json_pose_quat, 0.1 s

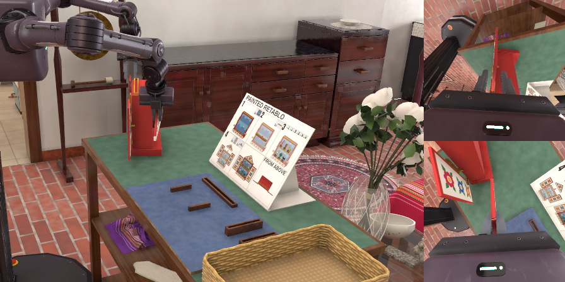R 498 -156 225, 10 41 -91, 97 -23 0, 7. L 456 346 235, -5 -42 -91, 99 -11 0, 29. Base. Camera 241 -1856 825, 24 90 -37, 97 -24 4
{"right": {"position": [0.498, -0.156, 0.225], "rotation": [0.132, -0.766, -0.605, -0.171], "gripper": 0.007}, "left": {"position": [0.456, 0.346, 0.235], "rotation": [0.142, 0.728, 0.651, -0.162], "gripper": 0.029}, "base": [0.000, 0.000, 0.000]}

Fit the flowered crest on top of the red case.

{"right": {"position": [0.508, -0.112, 0.254], "rotation": [0.133, -0.762, -0.611, -0.168], "gripper": 0.000}, "left": {"position": [0.457, 0.358, 0.270]}}
